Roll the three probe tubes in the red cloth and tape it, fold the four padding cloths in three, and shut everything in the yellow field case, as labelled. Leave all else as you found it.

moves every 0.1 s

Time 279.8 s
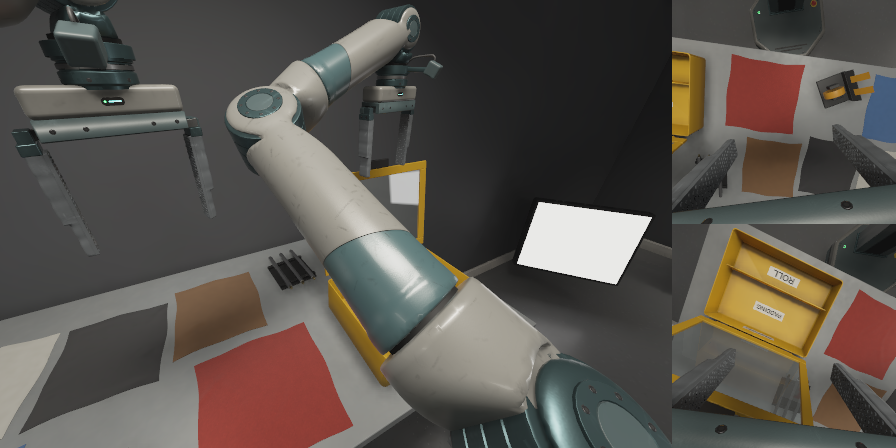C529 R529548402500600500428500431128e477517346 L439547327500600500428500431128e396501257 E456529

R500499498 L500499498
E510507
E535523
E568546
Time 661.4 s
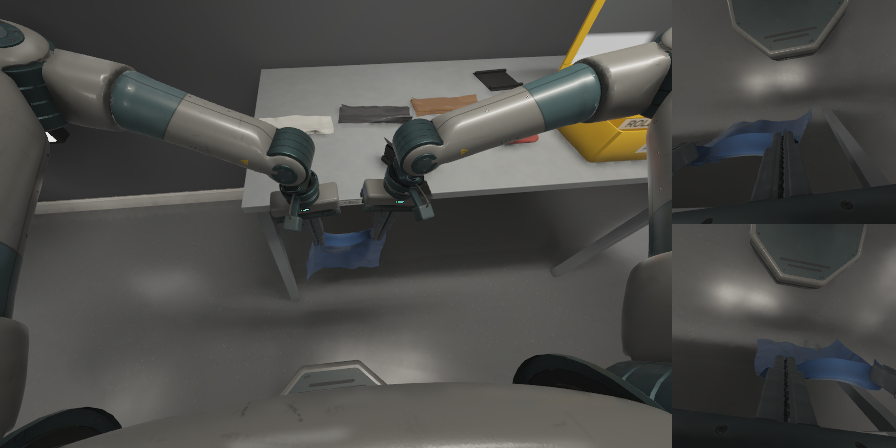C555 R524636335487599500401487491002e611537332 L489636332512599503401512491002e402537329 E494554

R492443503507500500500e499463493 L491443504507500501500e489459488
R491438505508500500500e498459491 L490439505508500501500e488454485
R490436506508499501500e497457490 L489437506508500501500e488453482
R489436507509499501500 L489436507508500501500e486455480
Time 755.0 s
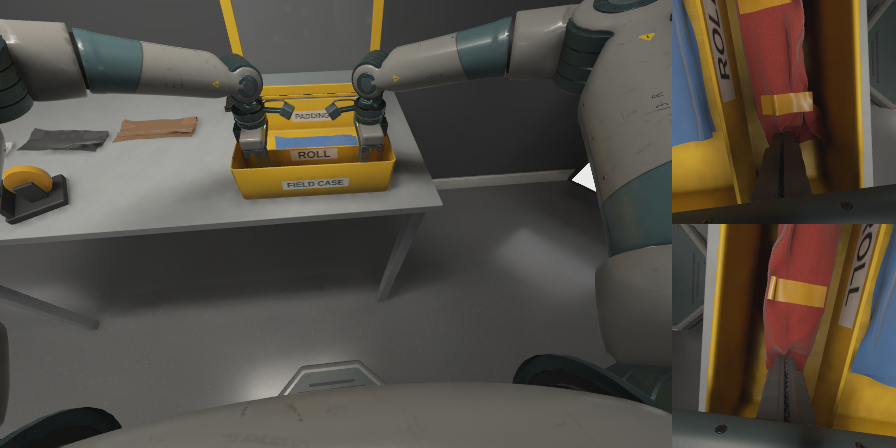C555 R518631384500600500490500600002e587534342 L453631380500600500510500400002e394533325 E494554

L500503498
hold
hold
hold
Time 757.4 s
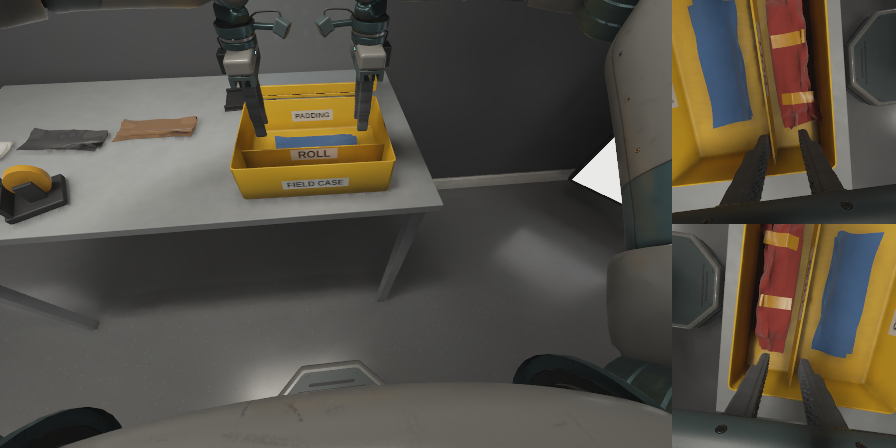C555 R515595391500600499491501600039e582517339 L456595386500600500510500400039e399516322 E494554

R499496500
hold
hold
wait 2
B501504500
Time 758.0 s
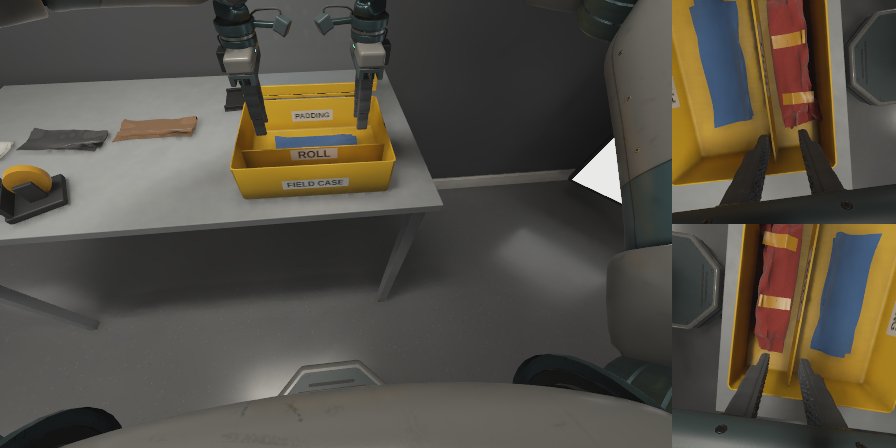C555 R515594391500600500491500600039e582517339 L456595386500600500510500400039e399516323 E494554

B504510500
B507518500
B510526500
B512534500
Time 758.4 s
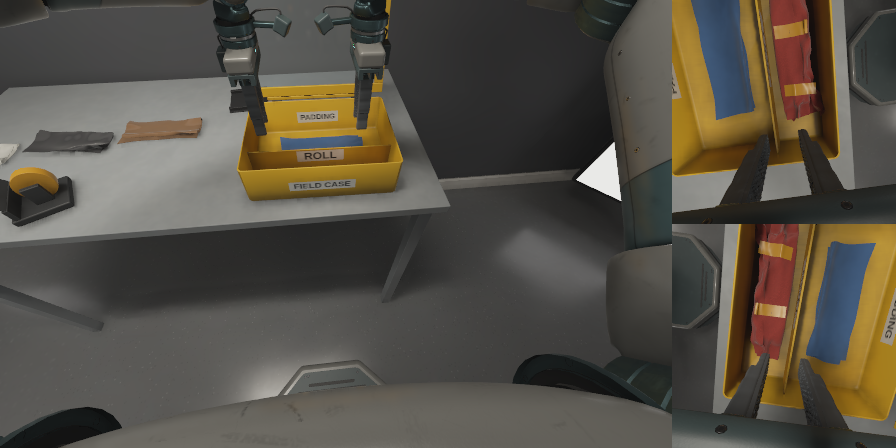C555 R514594392499600500491500600039e579517340 L456594386500600500510500400039e397516323 E494554

B515541500
B517547500
B519553500
B520558500
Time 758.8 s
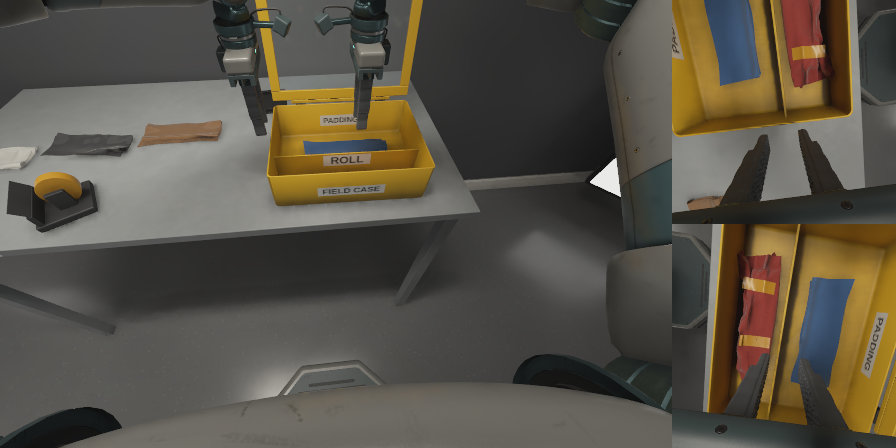C555 R514594392500600500491500600039e581517339 L456595386500600500510500400039e399516323 E494554

B522562500
B524566500
B525569500
B525570500
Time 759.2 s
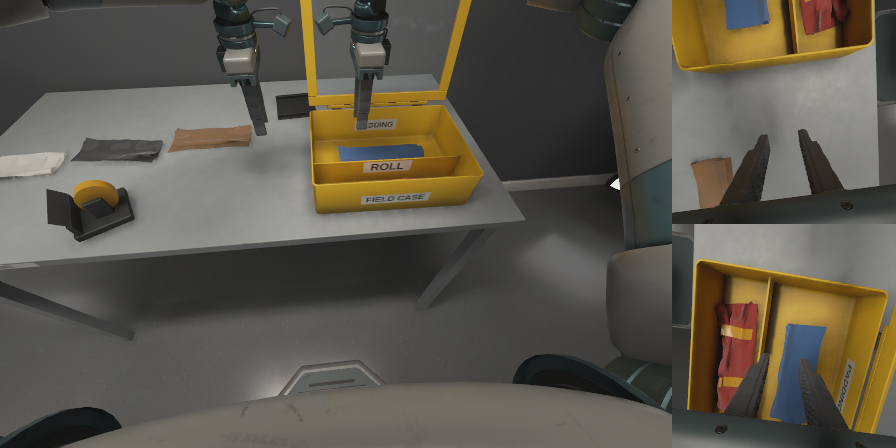C555 R515595392500600500491500600039e581517339 L456595386500600500510500400039e399516323 E494554

B525571501
B525571501
B525570500
B525568500
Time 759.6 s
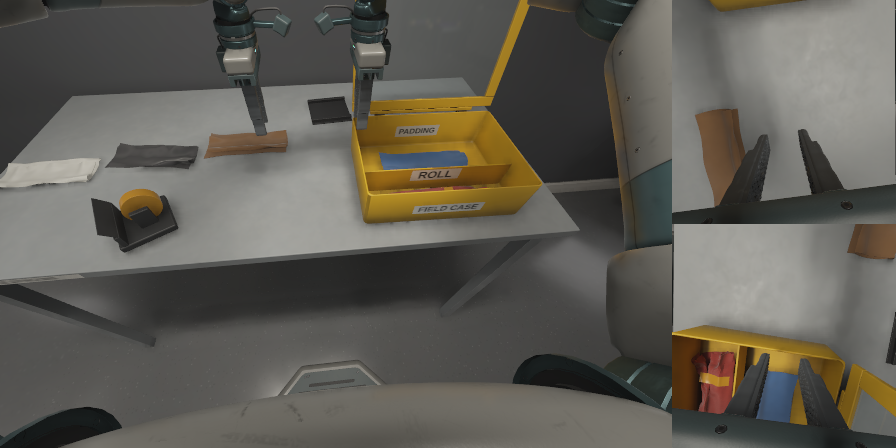C555 R515594391500600500491500600039e582517339 L456595386500600500510500400039e400516323 E494554

B524565500
B522562500
B520558500
B519553500
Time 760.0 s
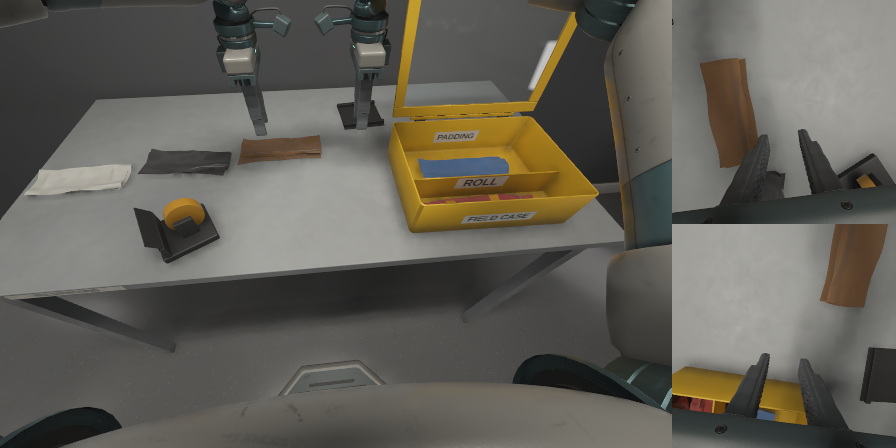C555 R515595391500600500491500600039e582517339 L456595386500600500510500400039e400516322 E494554

B517546500
B515540500
B512533500
B509526500
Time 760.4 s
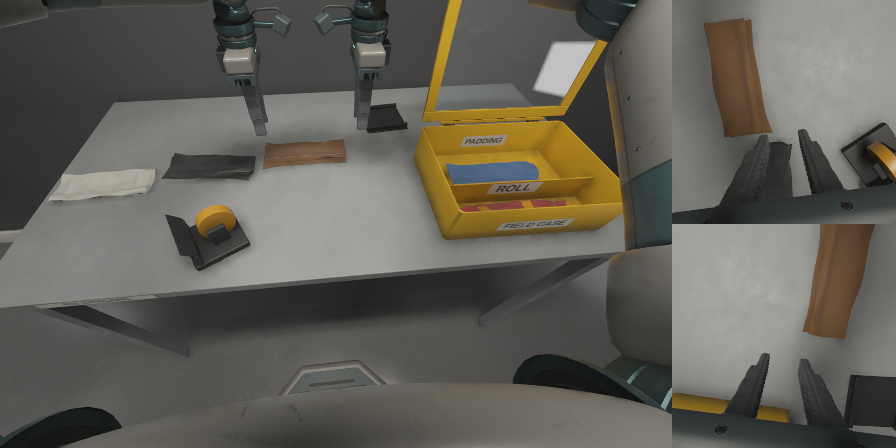C555 R515594391500600500491500600039e581517339 L456595386500600500510500400039e399516323 E494554

B506518500
B504510500
hold
hold
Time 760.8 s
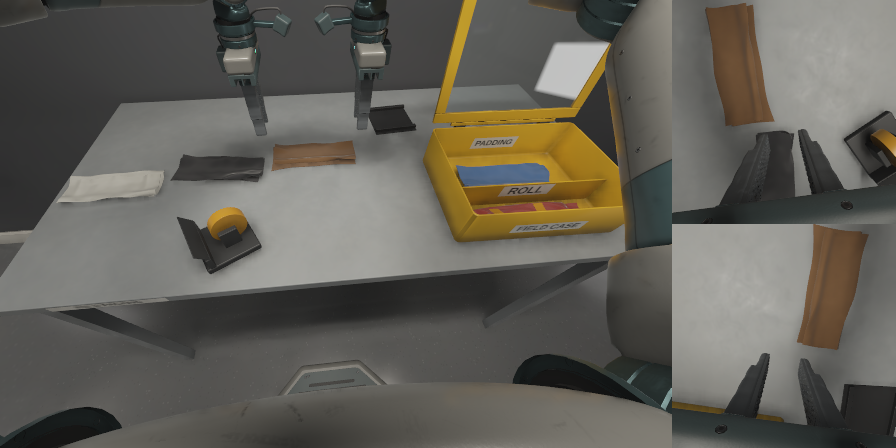C555 R515594391500600500491500600039e583517339 L456595386500600500510500400039e400516322 E494554

hold
hold
hold
R498502503 L499502503
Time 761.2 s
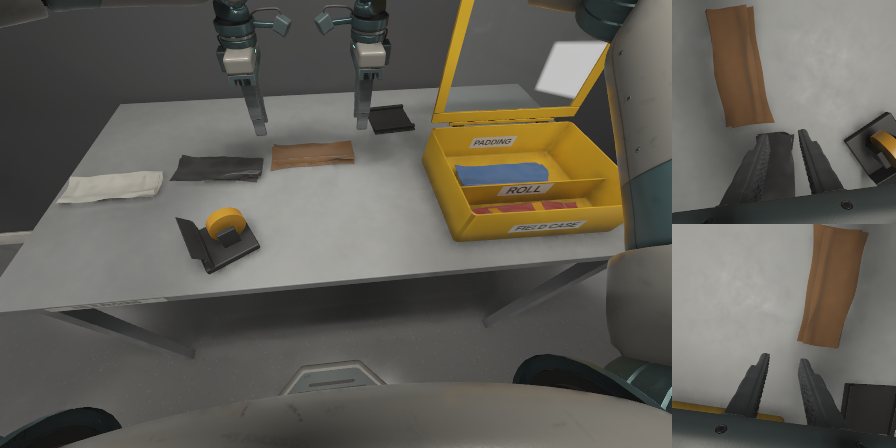C555 R515594391500600500491500600039e582517339 L456595386500600500510500400039e399516323 E494554

R497507507 L500506508
R495515515501500500500 L501515517501500500500
R492524523502500500496 L501523525
R490534528 L501533530502500500500
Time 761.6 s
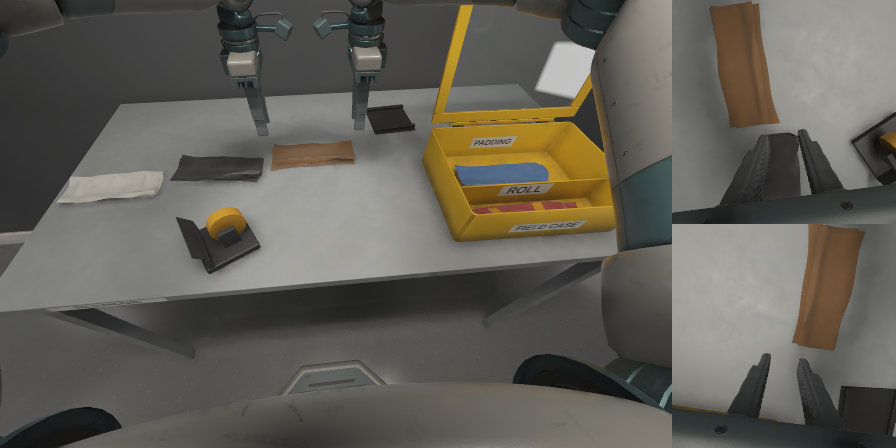C555 R514597394500600500491500600036e579520341 L456597389500600500510500400039e402519325 E494554

R490540529503500500500 L500540531503500500500
R492546522503500500500 L500546525
R494548515504500500497 L500549517504501501497
R497551507505500500500 L500551509505501501497
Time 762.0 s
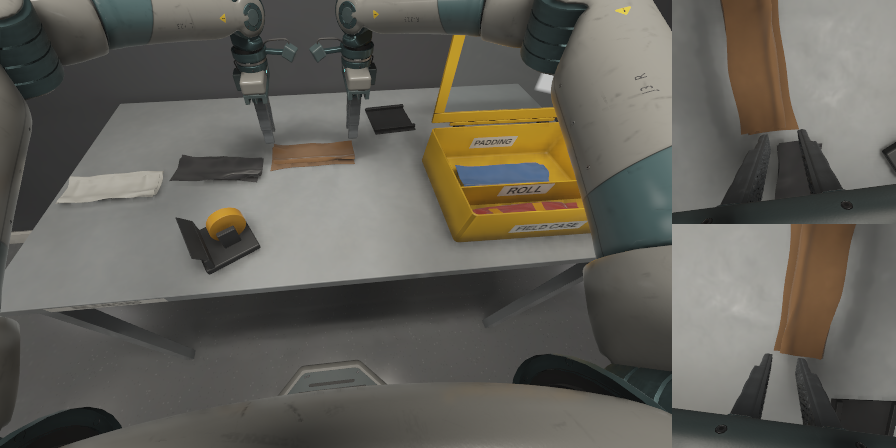C555 R511612403500600502491498600032e573529344 L456612399500600502510502400036e407529329 E494554

R499552502505500500500 L500552503505501501500
R500551499504500501500e499527504 L500551500505500500500e500526505
R500546499503500501500 L500546499
R500536499 L501536498
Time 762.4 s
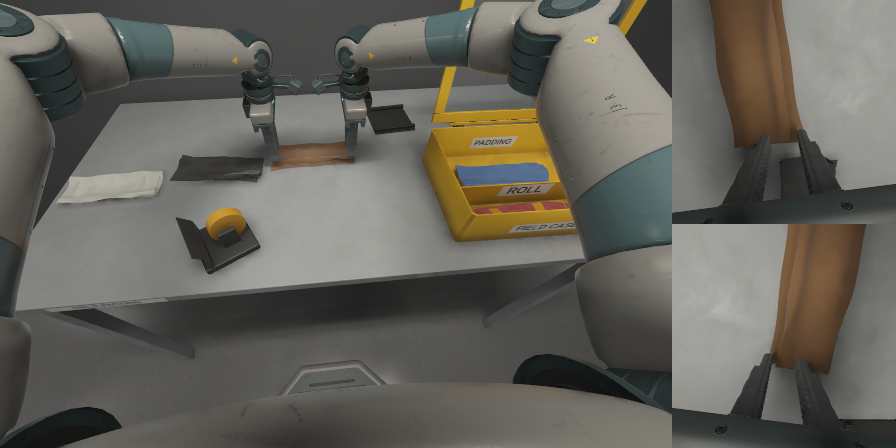C555 R510626404500600506491494599032e573537345 L456626400499600506509506401036e406536330 E494554

R500525499 L500524498501500500497
R500513499501500500500 L501514497501500500500
R501505499501500500497 L501506497501500500496
R501501498 L501502496
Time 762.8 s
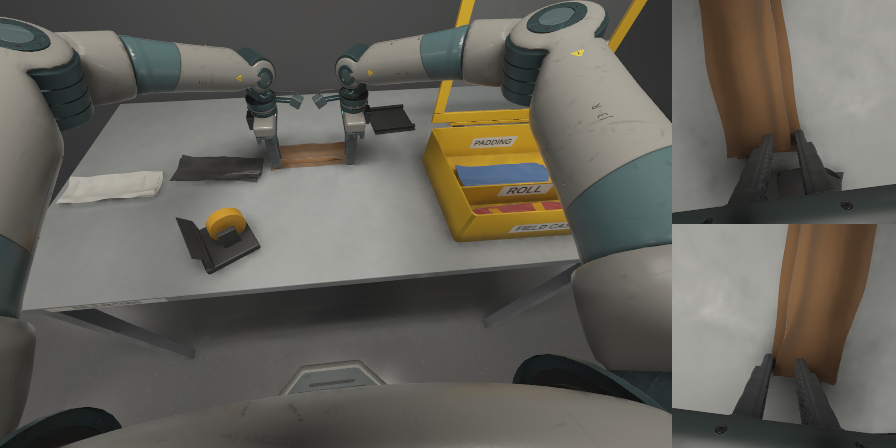C555 R510634404499600508491492599029e572540346 L456634400499600508509508401029e406539331 E494554

R501502497500500500496 L500502496500500500495
L500502495
R501501497
L500502496
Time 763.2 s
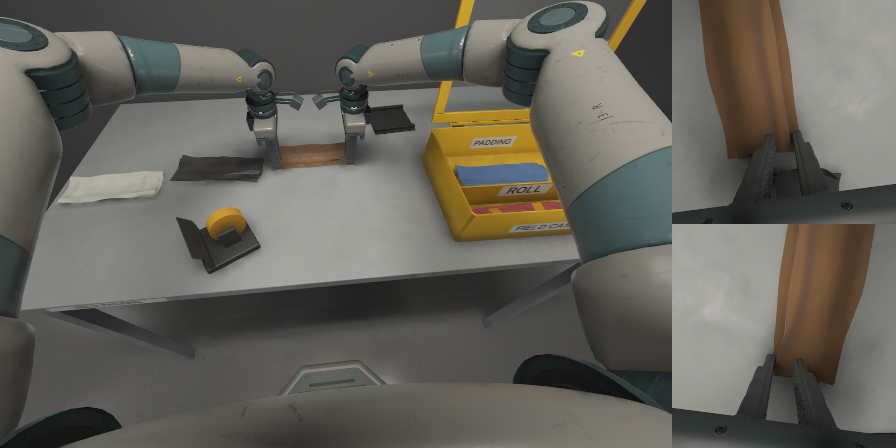C555 R510634404499600508491492599025e573540346 L456634399500600508509508401024e406539331 E494554

R501501497
hold
hold
R500501498496500499500 L499502498496500500500
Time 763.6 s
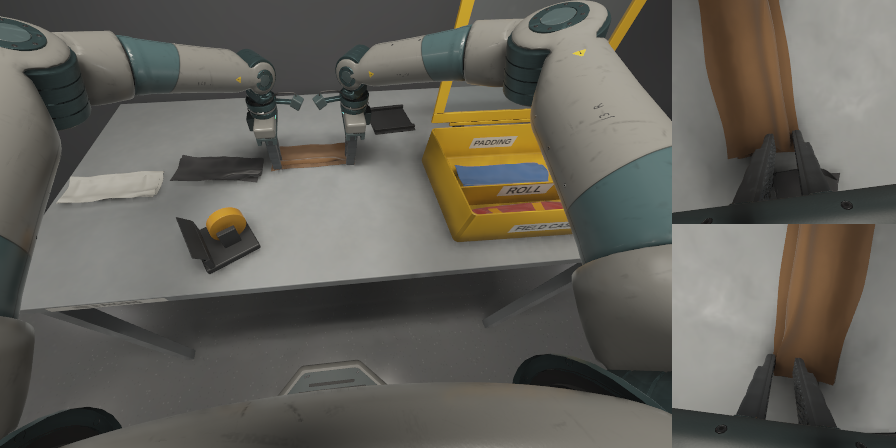C555 R510634404499600508491492599025e573540346 L456634399500600508509508401024e406539331 E494554

R500501498492500499505 L499502498492500500506
R500500497489500499500 L500501497489500499500
R500500496487500499509 L500500496487500499508
R500500495 L500500494490500499500
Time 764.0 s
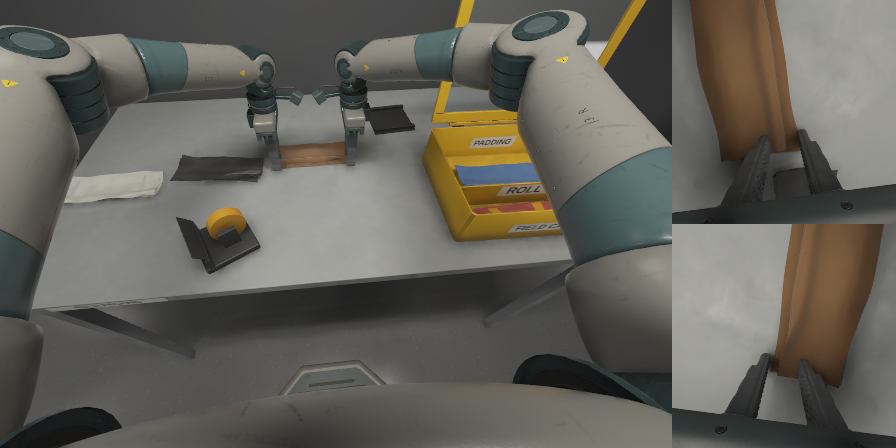C555 R510634404500600499491501600038e569542347 L456634399500600499509499400038e409542332 E494554

R500500494 L500501493
R500501493 L500501493
hold
L500502496
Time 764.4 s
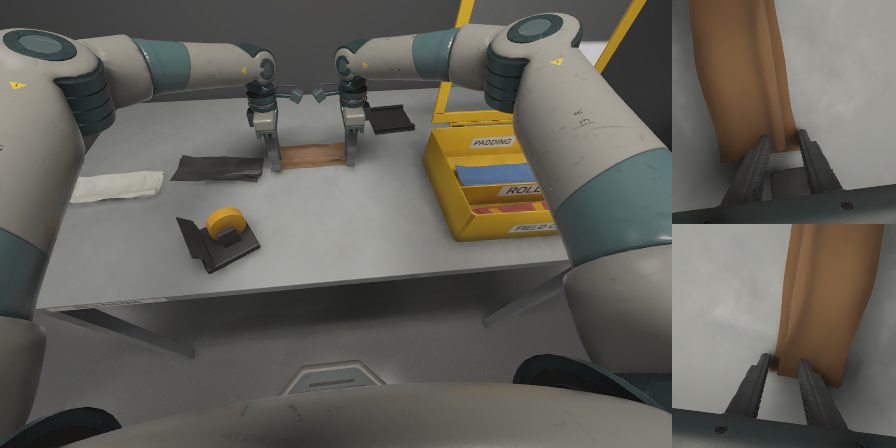C555 R510634402501600495491505599038e568543347 L457633397501600494509494401038e411543333 E494554

hold
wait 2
B497499500
B488497500
B475495500
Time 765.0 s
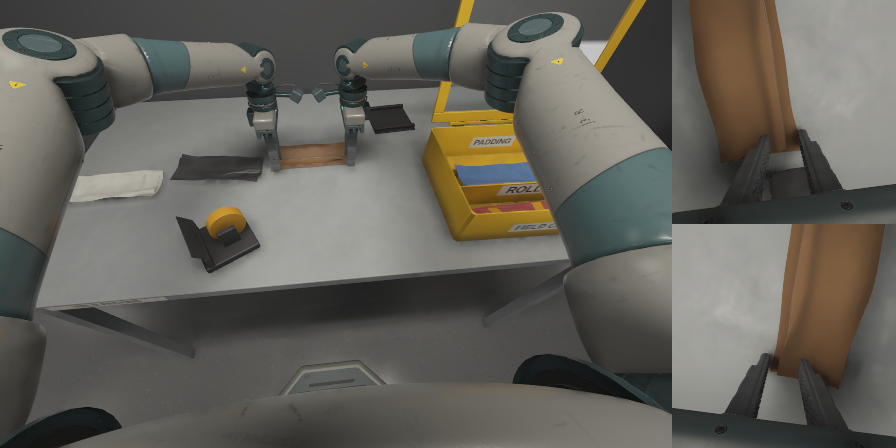C555 R511634402501600495491506599038e568543346 L457634397501600494509494401038e411542331 E494554

B461492500
B450490500
B442488500
B437487500
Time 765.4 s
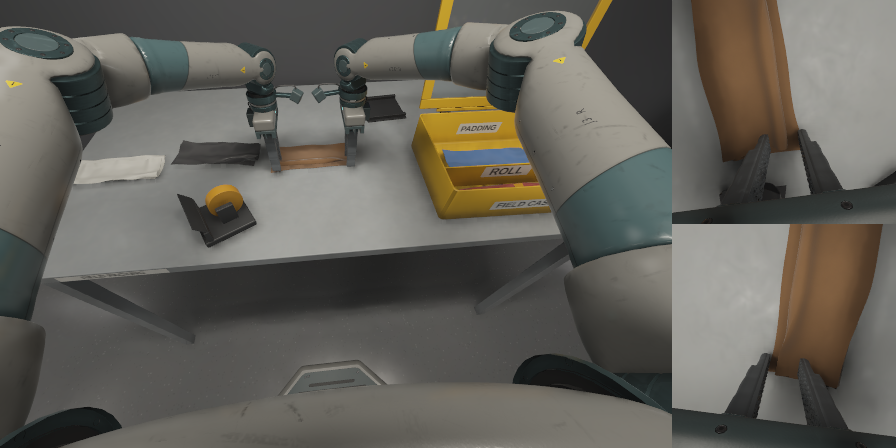C555 R511633402501600495491505599038e568543346 L457633397500600494509494401038e411542332 E494554

B435486500
B437487500
B442488500
B449489500
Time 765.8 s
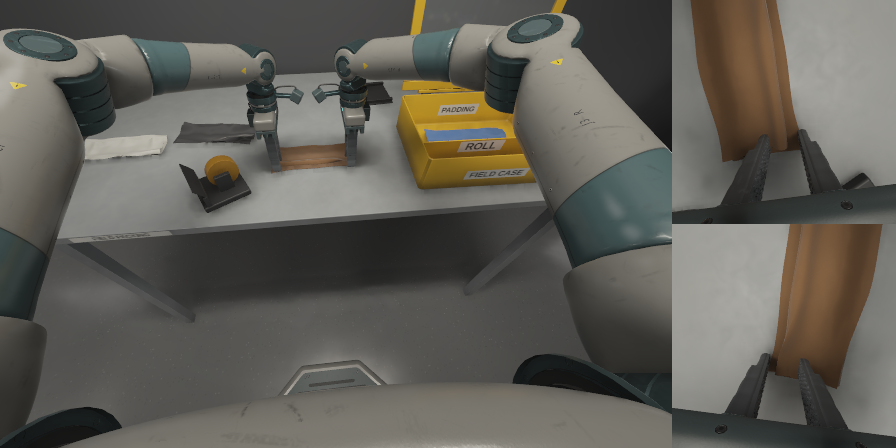C555 R510633403501600494491506599038e567543348 L456633398500600494509494401038e411543333 E494554

B459491500
B472494500
B486497500
R499502501
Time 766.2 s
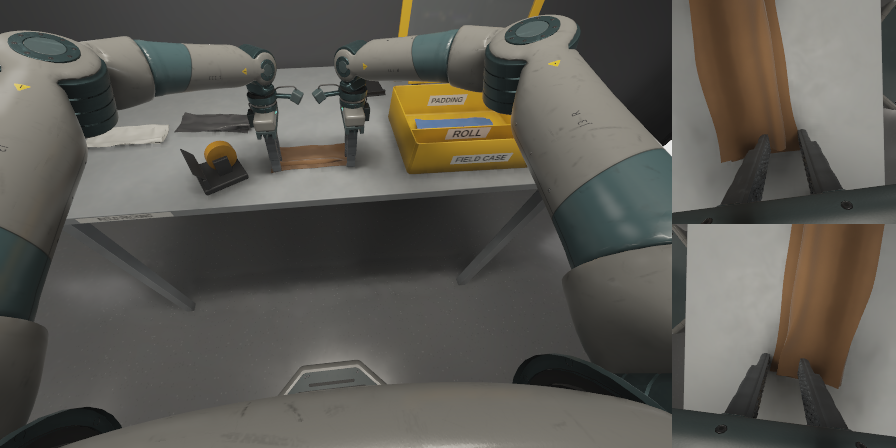C555 R510634403501600494491506599038e567544348 L456634398500600494509494401038e411543334 E494554

hold
hold
R500501498499500500500
hold
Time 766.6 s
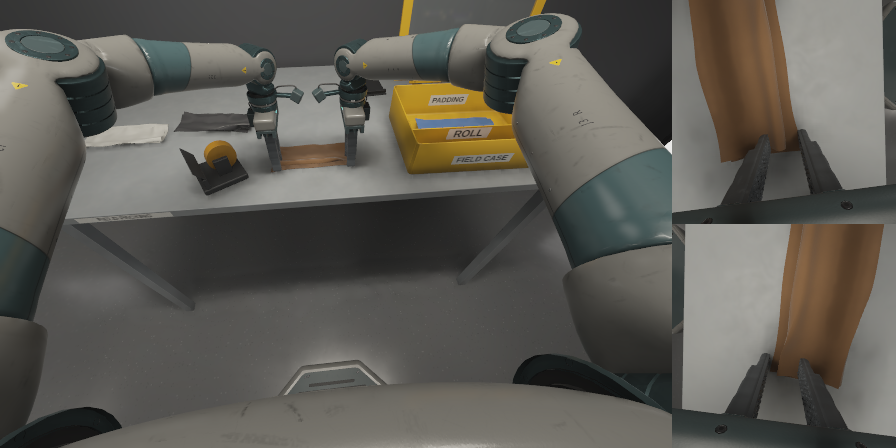C555 R511634403501600494491506599038e567543347 L457634398501600494509494401038e411543333 E494554

hold
hold
R500499497500500500500 L500499497500500500503
R501499494500500500506 L500499494500500500506
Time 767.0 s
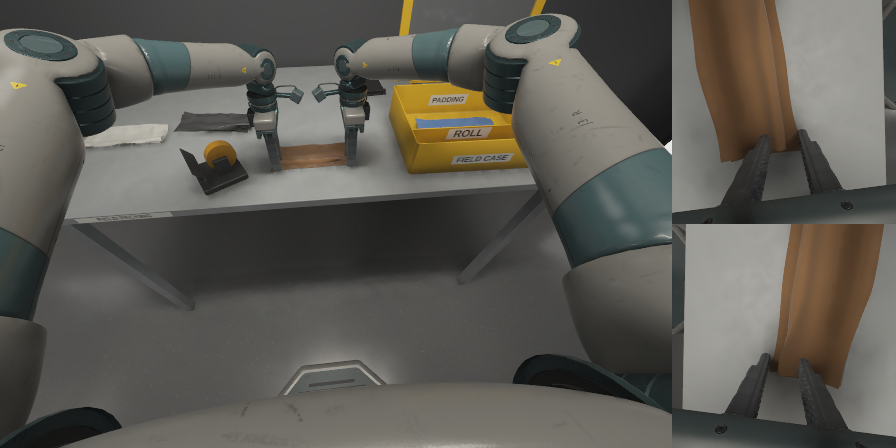C555 R510633402501600494491506599038e567543347 L457633397501600494509494401041e411543333 E494554

R501499488 L501499488
R502500482500500500506 L502500482500500500506
R502500476 L502500476
R503500472500500500506 L503500472500500500506
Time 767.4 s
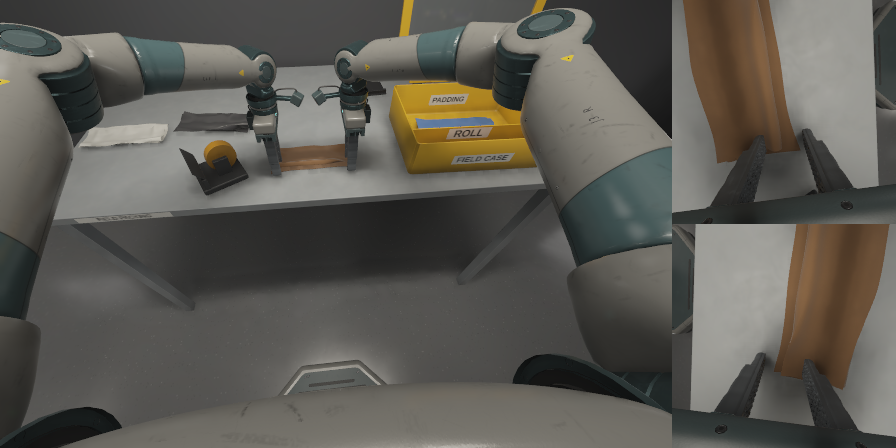C555 R511633398501600494491506599050e571542346 L457633393500600495509495401050e408541331 E494554

R503500470 L502500470
R503500468500500500506 L503500469500500500506
R503500468 L502500469
R503500468500500500505 L503500468500500500506
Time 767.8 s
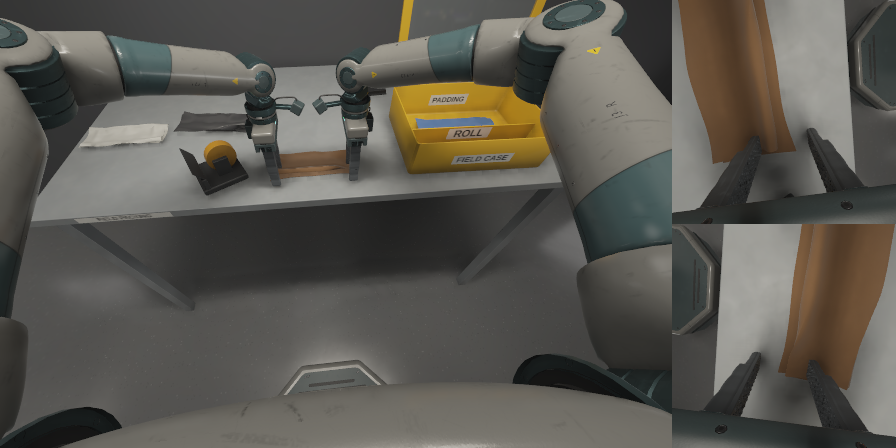C555 R511633390501600495491505600062e577539345 L458633386500600496509496400062e402538329 E494554

R503500469 L503500469
R503500469500500500505 L503500469500500500504
R503500471 L503500471
R502500474 L502500474e493494496
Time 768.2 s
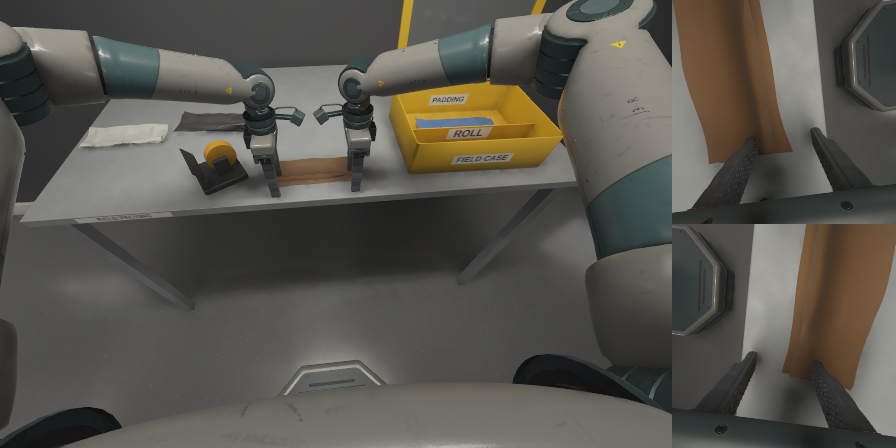C555 R512633381501600496491504600072e582537344 L459633376500600497509497400072e397535327 E494554

R502500479 L502500480
R502500485 L501500485
hold
L500500495499500499503
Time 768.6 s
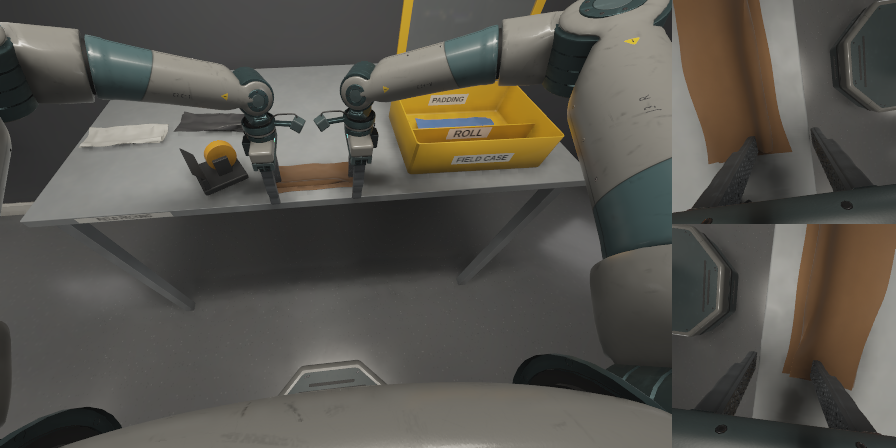C555 R513633375501600496491504600072e584536343 L459633370500600497509497400072e396533326 E494554

hold
hold
hold
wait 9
R500501499501500500500e498498500 L500501499501500501500
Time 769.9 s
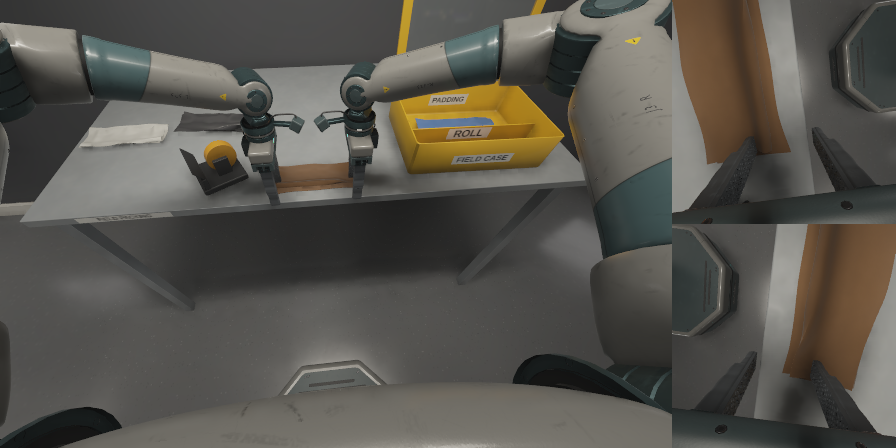C555 R513633375501600496491504600072e584536343 L459633370501600496509496400075e395533326 E494554

R500503499506500501500 L500503500506500501500
R500505499513501501500 L500505500513500502500
R500506498518501502500 L499507500518501502500
R500507498521500502500 L500507500521501502500
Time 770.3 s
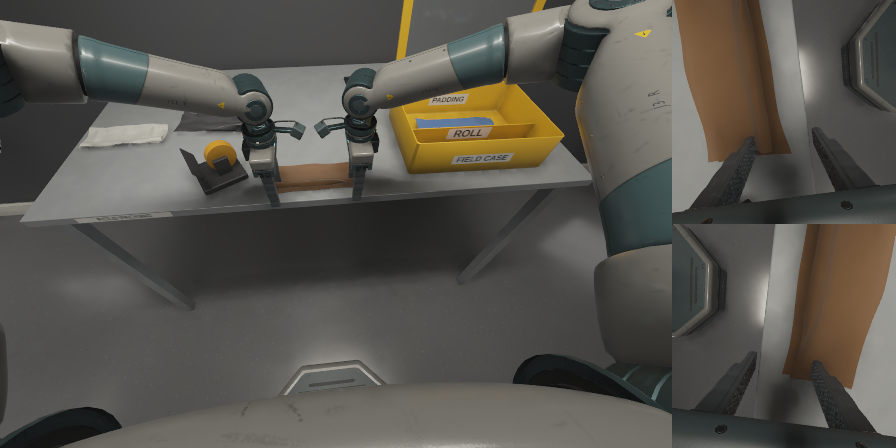C555 R513634375500600507492493599072e586533343 L459635370499600507509507401075e394531325 E494554

R500507498521500502500 L500507499521500502500
R500507498521500502500 L500507498522500501500
R500507498521500502500 L501507498522500501500
R500507497522500502500 L500507497522500501500e499509501
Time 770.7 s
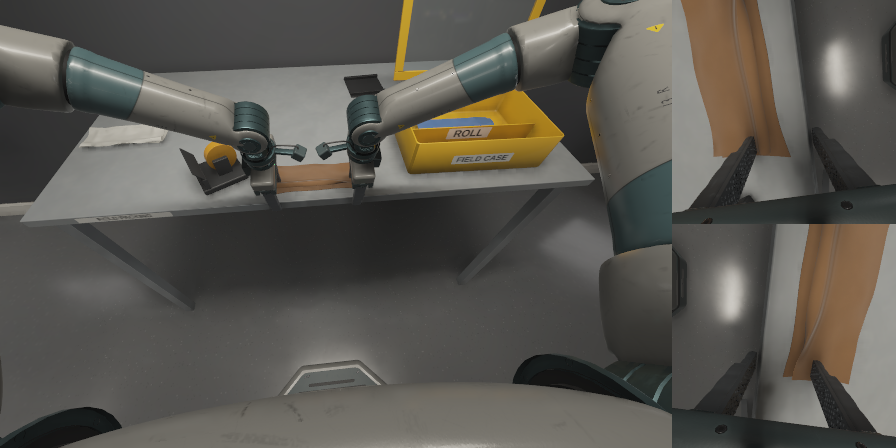C555 R513637375498596530492470595073e588531342 L459637370497595530508530405075e392530323 E494554

R500507496522500502500 L501507496522500502500e500513503
R500507496522500502500 L501507496522500502500e500519504
R500507495522500503500 L501507496522500502500e501526505
R500507495522500503500 L501506496522500502500e502529506
